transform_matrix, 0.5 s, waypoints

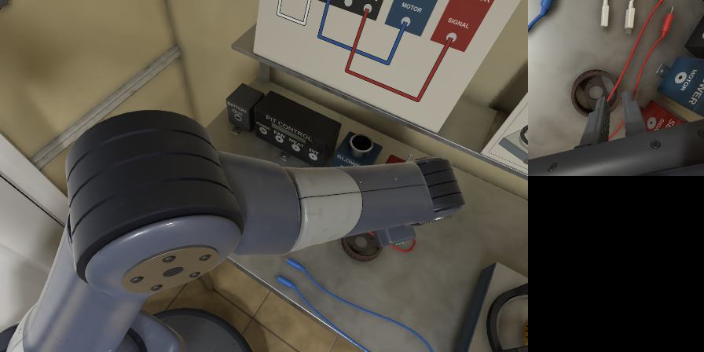R 442 -365 92, 25 15 -96, 81 51 29, 18. Base. Camera 126 -275 671, 51 17 -84, 31 -95 -1
matrix: -0.535 0.808 0.246 0.442 0.845 0.513 0.154 -0.365 -0.001 0.290 -0.957 0.092; gripper: 0.018
base: 0.000 0.000 0.000

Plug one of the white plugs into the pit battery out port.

matrix: -0.172 0.863 0.475 0.443 0.985 0.150 0.085 -0.269 0.002 0.482 -0.876 0.067
